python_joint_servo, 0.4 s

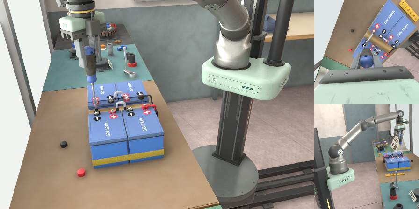R joints -13 62 -79 56 -119 -97 50, 665 -171 1045, -1 0 -100, -100 4 1, 32. Torso joints 484. Camera 1133 392 1312, -70 -51 -50, -58 81 -1
arm.servo_j([-0.233, 1.082, -1.384, 0.982, -2.080, -1.699, 0.874])
arm.gripper.move(0.032)
torso.move(0.484)

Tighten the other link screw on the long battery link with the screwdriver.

arm.servo_j([-0.193, 1.016, -1.335, 0.920, -2.153, -1.731, 0.394])
arm.gripper.move(0.001)
torso.move(0.485)
